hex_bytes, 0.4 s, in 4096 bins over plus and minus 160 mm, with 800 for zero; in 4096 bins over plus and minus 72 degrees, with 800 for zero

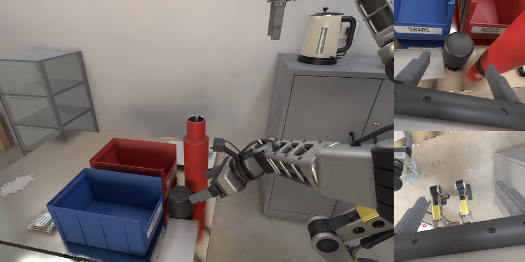R 208 49 675, 0 100 0, 20 0 98, 110. L 14 409 472, -68 66 30, 41 0 91, 91. Camera 523, 0 46 89, 100 0 0

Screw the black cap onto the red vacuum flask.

8008008008008008000007F880784B8008008002C3
